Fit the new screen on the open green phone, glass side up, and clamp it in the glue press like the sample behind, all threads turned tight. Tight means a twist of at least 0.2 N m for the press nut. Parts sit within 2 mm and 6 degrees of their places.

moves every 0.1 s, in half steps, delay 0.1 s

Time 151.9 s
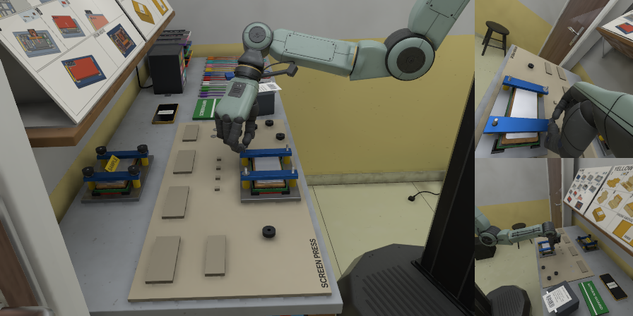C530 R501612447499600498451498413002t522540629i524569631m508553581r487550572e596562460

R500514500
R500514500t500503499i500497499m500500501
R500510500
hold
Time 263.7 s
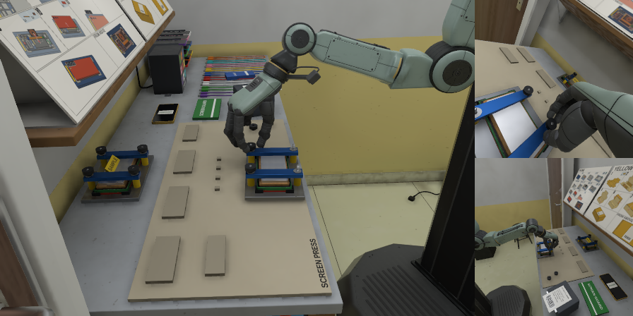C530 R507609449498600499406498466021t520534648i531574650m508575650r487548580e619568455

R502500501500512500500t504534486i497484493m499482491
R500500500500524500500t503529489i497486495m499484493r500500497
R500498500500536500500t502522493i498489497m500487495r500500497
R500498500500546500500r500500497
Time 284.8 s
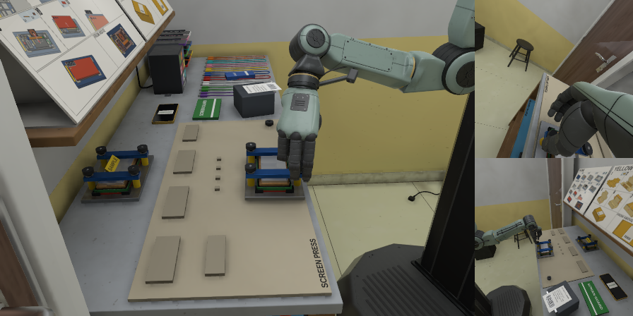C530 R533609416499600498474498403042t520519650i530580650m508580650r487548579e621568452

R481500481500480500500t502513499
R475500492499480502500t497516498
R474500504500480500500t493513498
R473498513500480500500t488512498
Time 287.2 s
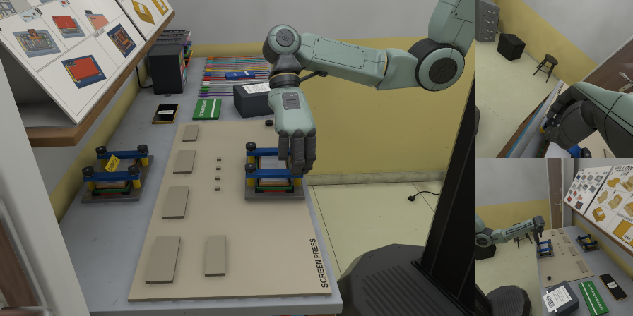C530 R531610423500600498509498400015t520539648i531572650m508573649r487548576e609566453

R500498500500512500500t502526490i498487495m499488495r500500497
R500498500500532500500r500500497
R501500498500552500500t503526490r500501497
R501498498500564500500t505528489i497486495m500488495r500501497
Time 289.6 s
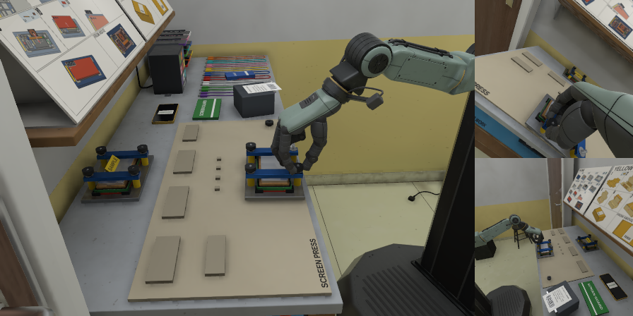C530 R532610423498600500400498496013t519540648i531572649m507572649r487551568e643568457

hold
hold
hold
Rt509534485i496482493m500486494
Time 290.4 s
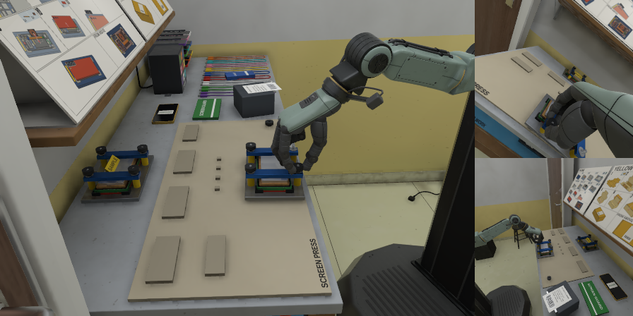C530 R532610423498600500400498503013t519540648i531572650m507572649r487551568e643568457

R498500499501556498500
R499500502501560498500
R499500504501568498500m499484492
R499500504501574498500
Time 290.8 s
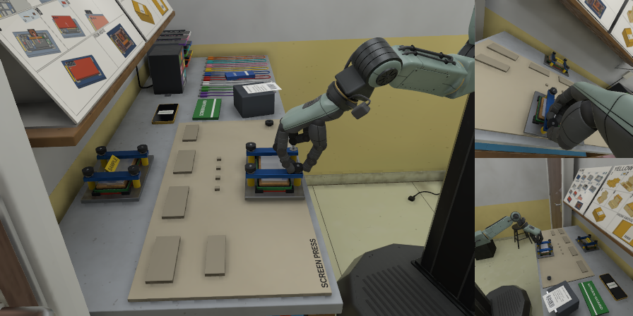C530 R532610422498600500409498540013t514540647i531570649m508574650r487551568e638568456

R501498504501556498500t517534485m499483491
R502498507503528497500
R502498507
R502498507501504498500t520535485
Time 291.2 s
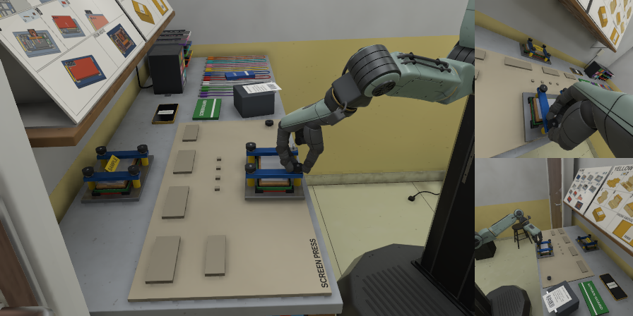C530 R531610422498600501426498567012t512540647i531569649m507574649r487551568e629568451

hold
Rt521535484
R502498507501524498500
R502500507501556498500t522535484m500482491
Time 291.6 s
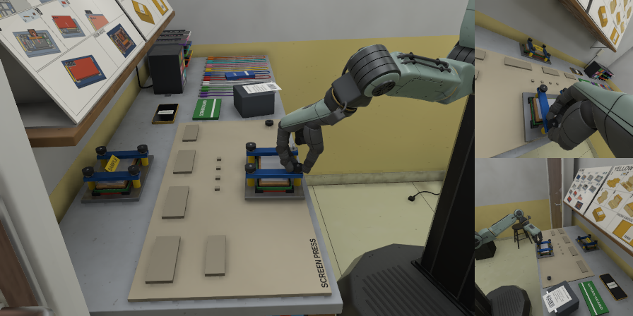C530 R531610422498600500427498568012t513540647i531569649m507574649r487551568e629568451

R502498507501554496500
R503498505501528496500
hold
hold
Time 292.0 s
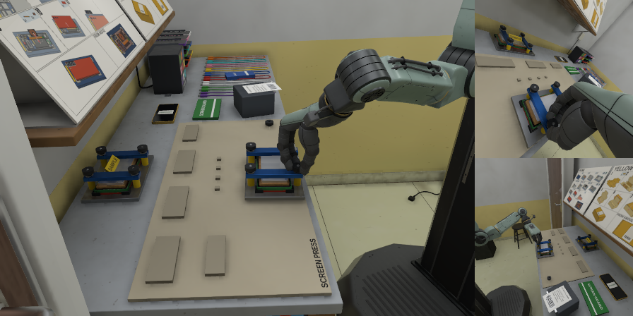C530 R531610422498600501448498586013t515540648i531570649m508574649r487551568e622568446

Rt514526491i497488495m499488495
Rt504508498i499496499m500496499
Rt500499500i500501500m500501500
hold
Rt501500500i500501500
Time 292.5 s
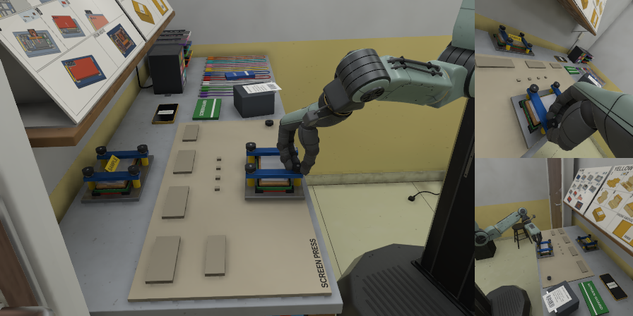C530 R531609423498600501449498586018t514537648i532572650m508575649r487551568e622568446

Rt501500500i499501500m500501500
Rt501498499i499503499m500504500
Rt503495499i499507499m500506500r500499504
Rt504495500i499508500r500498507
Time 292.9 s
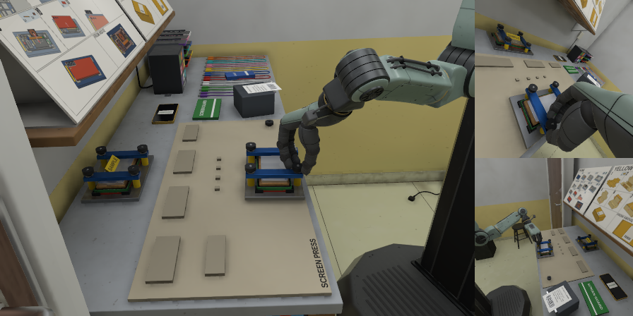C530 R532609423499600501449498586023t516534647i531575649m508578649r487551568e621568446

Rt503497501i500506501m500502501r500497508
Rt502500501i500502501r500499507
Rr500499505
Ri500499500r500500503
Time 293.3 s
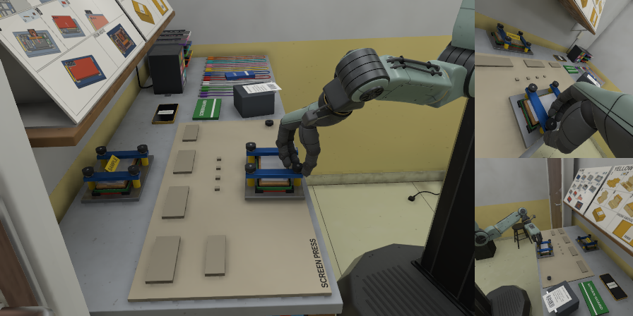C530 R532609423499600501449499586030t519532648i530581650m508581650r487549577e621568446

Rr500500502
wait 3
R500500500500498500500
R500500500500492500500
R500500500500482500500
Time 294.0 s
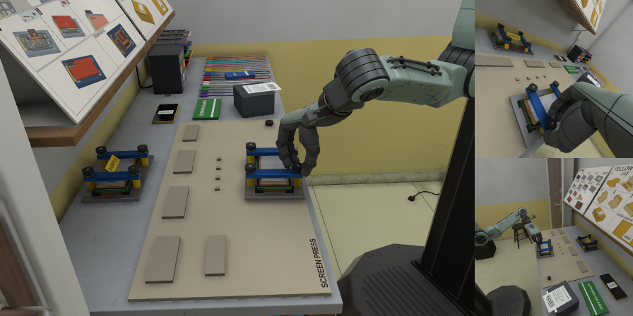C530 R532609423499600501448499585029t519532648i530581650m508581650r487549580e622568446

R500500500500456500500
R502500501500430500500
R501498503499424502500
R501498503499428502500
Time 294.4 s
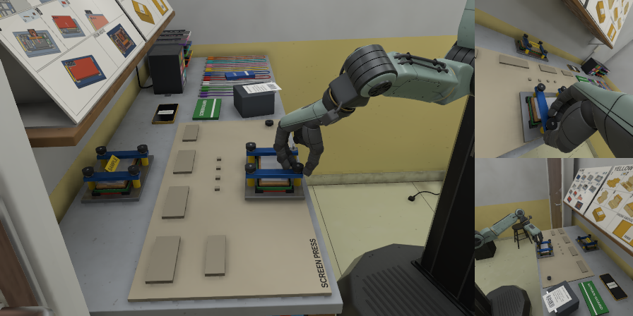C530 R532610423500600501419499559029t519532648i530581650m508581650r487549580e633568453

R500500500499432502500
R500500500497436501500
R499498502497442501500
R499498502499446502500
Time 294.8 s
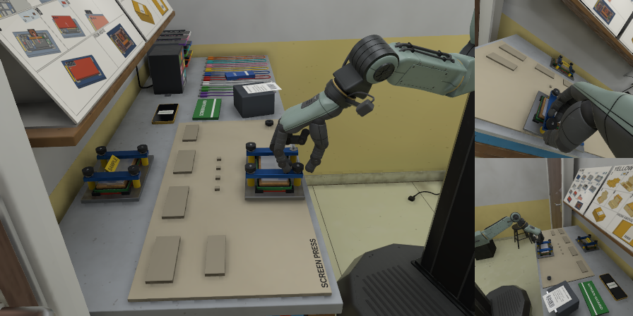C530 R532610423499600500401499512029t519532648i530581650m508580650r487549580e641568457

R501500503499448502500
R500500500497448501500
R498500499498448499500
R499500502500446500500
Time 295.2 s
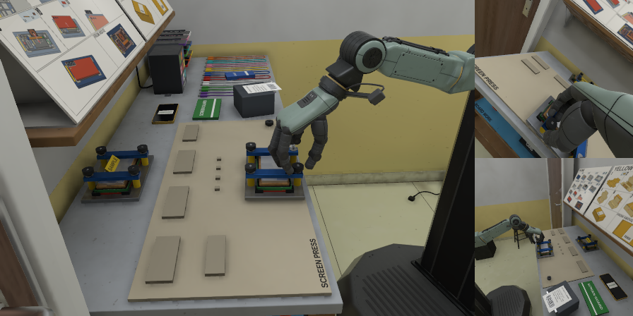C530 R532609423499600499403498476029t519532648i530581650m508580650r487549580e643568456

R499500502500446500500
R499500502500444500500
R499500502500450500500
R500500500500472500500
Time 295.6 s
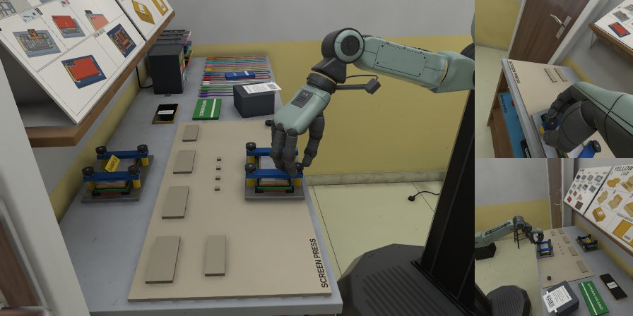C530 R532609423499600499424498434029t519532648i530581650m508580650r487549580e636568453

hold
hold
R500500500500500500500m500499500
Rt500504500i500496500m500495500
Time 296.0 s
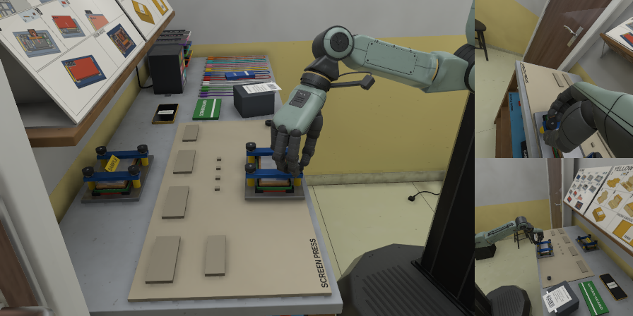C530 R532609423499600499430498429029t519532648i530581650m508580650r487549580e635568453

Rm500494500
Rt500504500i500495500m500494499
Rt500504500i500495500m500494499
Ri500495500m500495500
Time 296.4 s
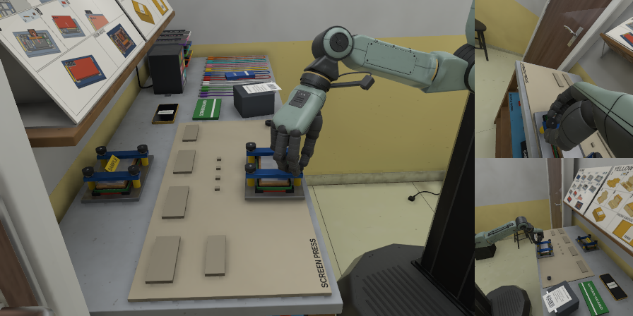C530 R532609423499600499430498429020t519536649i531576650m508574650r487549580e634568453

Rt501500500i500499500m501500500
R502502501500502500500t502513496i499494498m500495497r500500498
R502502501500506500500t503527490i498488495m499488493r500500496
R502500501500512500500t504536485i497483493m499483491
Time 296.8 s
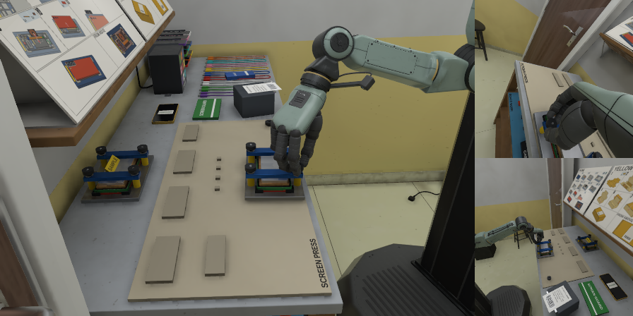C530 R532610423499600499428498430016t519539648i531574650m508573649r487549578e635568453

R500498500500528500500t504534486r500500496
R500498500500542500500i497483494m499483492r500500497
R500498500500550500500t507534486r500500497
R500498500500552500500t509534486r500501497
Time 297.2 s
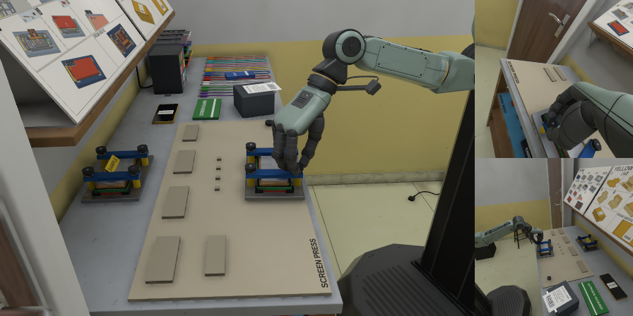C530 R532610423499600499412499453014t514539647i531572649m508573649r487549573e641568454

R499498502500552500500
R499498502500552500500t514534486i497486495m499481492r500501497
R500498500502552501500
R501498498502548501500t516533486i497484494m500485493r500501497
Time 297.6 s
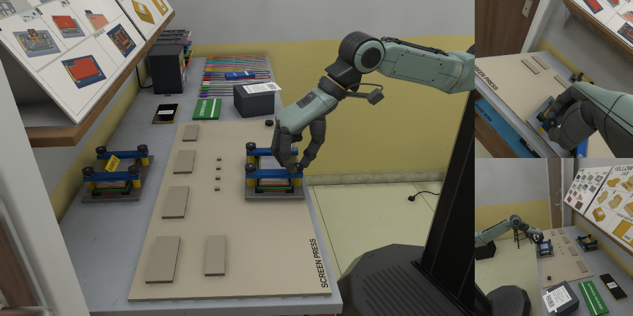C530 R532610423499600499400499491011t511541647i531572650m507570649r487550570e643568457

R501498498500530500500
R500498500500512500500
Rt519534486i496484493r500501499
hold
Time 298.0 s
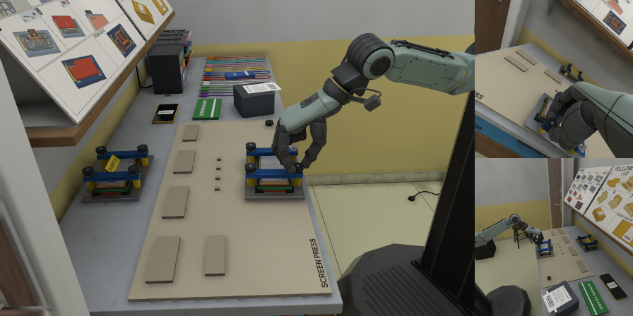C530 R532610423498600500400498504012t511541647i532572649m508571649r487551568e643568457

Rt515525491i497487495m499488494
Rt505509498i499496499m500496498
Rt500500499i500501500m501500500r500499501
Rt500499500m501500500
R500500500i500501500m500501500
Rt501500500i500501500
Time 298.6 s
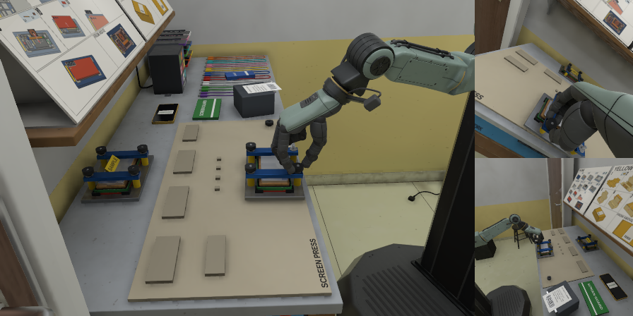C530 R532609423498600500400498504015t509539647i532573650m508572649r487551568e642568457

Rt501498500i500503500m499503500
Rt504493501i499507500m500507500r500499503
Rt508489501i500512500m500512500r500499506
Ri499509500r500498507
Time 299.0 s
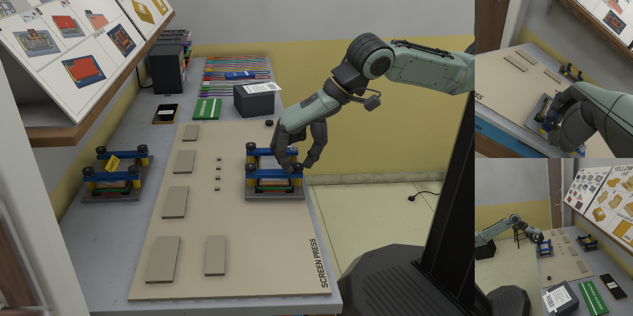C530 R532609423498600500400498505029t513532648i532581650m508580649r487549571e642568457

Rt505495500i499504500m501505500r500499507
Rt503499500r500499505
Rt502500501
Rr500500502
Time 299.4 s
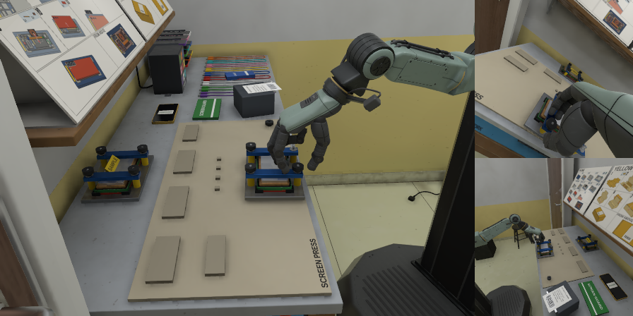C530 R532610423498600500400498505038t519527648i531585650m508585649r487548579e642568457

hold
hold
R501482504
R500464515
R495466544500494500500
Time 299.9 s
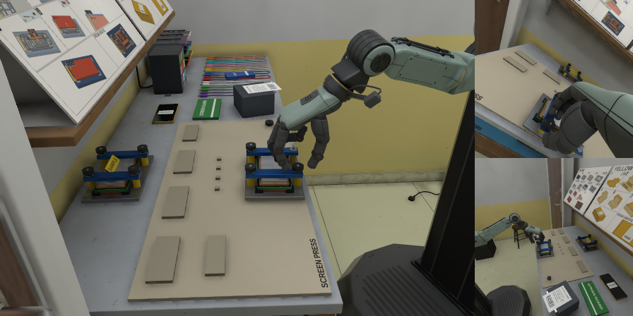C530 R532607424498600500400498505038t519527649i531585650m509585649r487548580e642568457

R491478577500490500500
R491490589500488500500
R491500589500486500500
R490506587502486501500
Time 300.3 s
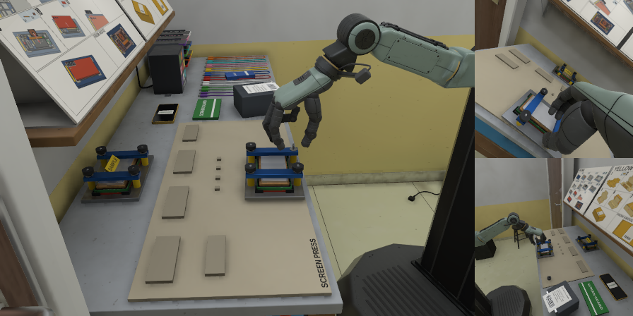C530 R530603443498600499400498495038t519527649i531585650m509585649r487548580e644568454

R490508585502486501500
R490510585502486501500
R490512591502484501500
R491510598501482498500
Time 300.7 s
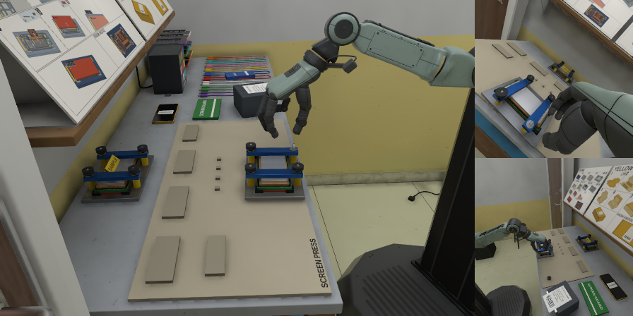C530 R528605460498600499401498485038t519527649i531585650m509585649r487548580e641568452

R489510601501482498500
R488512605502482501500
R488512607502482501500
R488512605503482499500
